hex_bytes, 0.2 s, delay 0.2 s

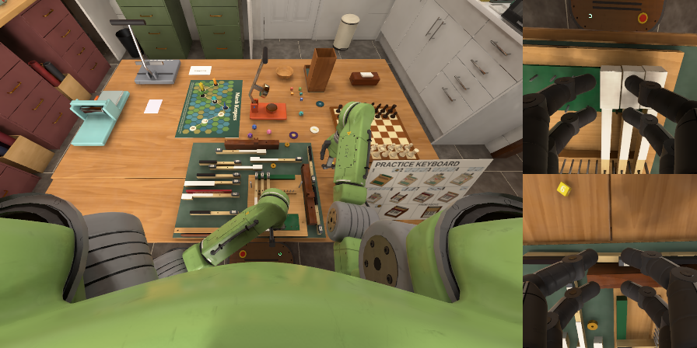R 279 632 380, 0 100 0, 0 0 -100, 21, tips 18 -18 146, 18 18 147, -18 18 147, -18 -18 147. L 29 691 133, 0 100 2, -100 0 -1, 26, tips 18 21 146, 18 -21 146, -18 -21 147, -18 21 147. Base. Head 0 63. Camera 1565, 0 89 45, 100 0 0

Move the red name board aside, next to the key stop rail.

8077FD804800800800D528008008008008008008008008008008008007FE7F7801800800800CAB8008008008008008008008008008008008007FB817800800800
